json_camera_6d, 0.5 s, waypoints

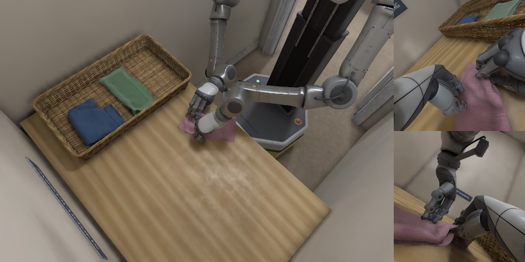R -4 -65 1224, -49 84 23, -37 3 -93, 0, tips 17 41 136, 26 54 136, 8 54 137, -11 52 132. L 36 5 1205, 3 40 92, 92 -36 13, 21, tips 15 -32 135, 25 -69 136, 7 -70 135, -11 -70 131. Base. Camera 1089, 6 -46 -89
{"right": {"position": [-0.004, -0.065, 1.224], "rotation": [0.789, 0.538, -0.297, -0.372, 0.033, -0.928], "gripper": 0.000, "thumb": [0.017, 0.041, 0.136], "index": [0.026, 0.054, 0.136], "middle": [0.008, 0.054, 0.137], "ring": [-0.011, 0.052, 0.132]}, "left": {"position": [0.036, 0.005, 1.205], "rotation": [-0.382, -0.842, 0.382, 0.924, -0.361, 0.130], "gripper": 0.021, "thumb": [0.015, -0.032, 0.135], "index": [0.025, -0.069, 0.136], "middle": [0.007, -0.070, 0.135], "ring": [-0.011, -0.070, 0.131]}, "base": [0.000, 0.000, 0.000]}

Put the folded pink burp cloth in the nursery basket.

{"right": {"position": [-0.004, -0.065, 1.224], "rotation": [0.789, 0.539, -0.296, -0.372, 0.034, -0.928], "gripper": 0.000, "thumb": [0.020, 0.063, 0.128], "index": [0.022, 0.042, 0.131], "middle": [0.006, 0.046, 0.133], "ring": [-0.011, 0.052, 0.132]}, "left": {"position": [0.041, -0.004, 1.185], "rotation": [-0.390, -0.839, 0.380, 0.920, -0.369, 0.131], "gripper": 0.021, "thumb": [0.016, -0.032, 0.135], "index": [0.025, -0.071, 0.135], "middle": [0.007, -0.069, 0.135], "ring": [-0.012, -0.071, 0.131]}, "base": [0.000, 0.000, 0.000]}
